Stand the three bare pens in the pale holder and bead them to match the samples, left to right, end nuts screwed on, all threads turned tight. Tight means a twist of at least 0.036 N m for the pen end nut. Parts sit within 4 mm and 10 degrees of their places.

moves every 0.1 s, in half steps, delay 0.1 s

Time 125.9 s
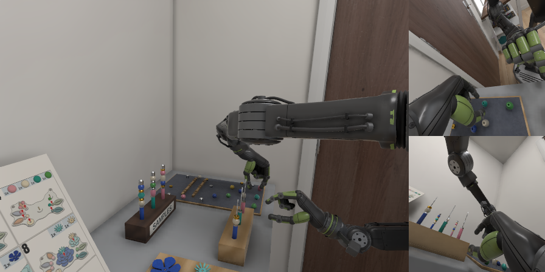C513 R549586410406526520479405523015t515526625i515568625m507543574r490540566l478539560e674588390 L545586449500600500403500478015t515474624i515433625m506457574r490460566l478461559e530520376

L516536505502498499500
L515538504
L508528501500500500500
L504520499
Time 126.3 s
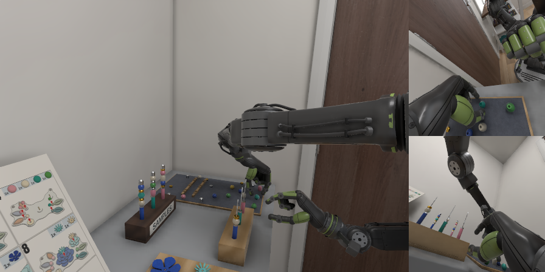C513 R549586410406526520479405523015t515526625i515568625m507543574r490540566l478539560e675588390 L547593451500600501403500477015t515474624i515433625m506457574r490460566l478461559e532524378

L502512499
hold
hold
L503498498
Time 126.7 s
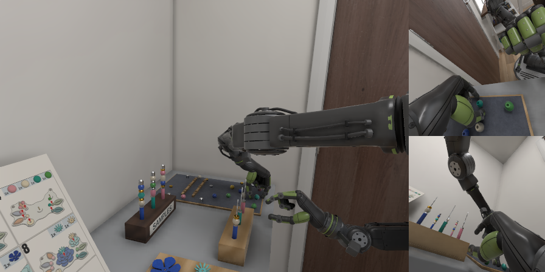C513 R549586410406526520479405523015t515526625i515568625m507543574r490540566l478539560e674588390 L547595451500600500403500477015t515474624i515433625m506457574r490460566l478461559e534526379

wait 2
L503500498
hold
Lt500500501
L502502499
hold
L503502498
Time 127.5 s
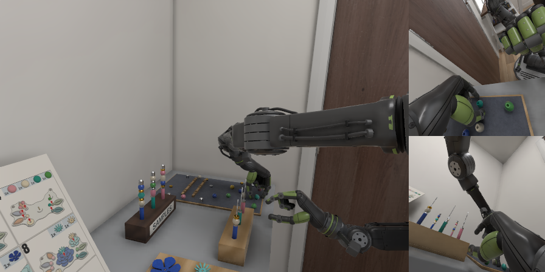C513 R549586410406526520479405523015t515526625i515568625m507543574r490540566l478539560e674587390 L547595451500600500403500477014t515474625i515433625m506457574r490460566l478461559e534526379

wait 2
L502498499t500494500i500504500
L500496497
L503494498t500493499i500505500
L503494498500500500500t500494499i500505500
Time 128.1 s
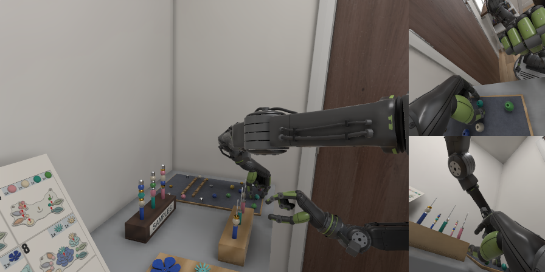C513 R549586410406526520479405523015t515526625i515568625m507543574r490540566l478539560e674588390 L547595451500600500403500477010t515470625i515435625m506457574r490460566l478461559e533526379

Lt500495500i500505500
Lt500499499i500502499
Lt501495498i501506498m500500498r500500498l501500499
Li501505498m500500497r500500497l501500497
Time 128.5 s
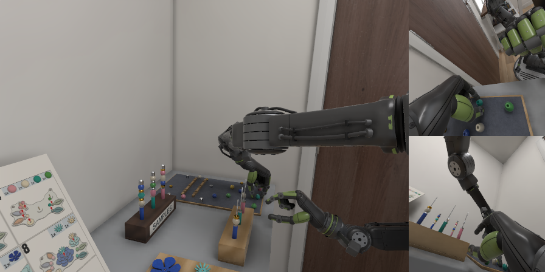C513 R549586410406526520479405523015t515526625i515568625m507543574r490540566l478539560e674588390 L547595450500600500403500477005t515467625i515438626m506457574r490460566l478461559e533526378

Lt501493499i501506499
Lm500500497r500500497
L503492498m500500497r500500497l500500498
L503486498t501494498m500500497l500500498e498486504
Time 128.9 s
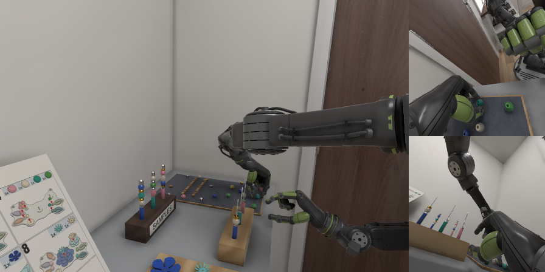C513 R549586410406526520479405523015t515526625i515568625m507543574r490540566l478539560e674588390 L547595450500600500403500477004t515467624i516439625m506457572r490460563l479461557e533526378

L502476499
L499466496m500500497r500499499l500499498
L494456477500504500500
L485446459500508500500
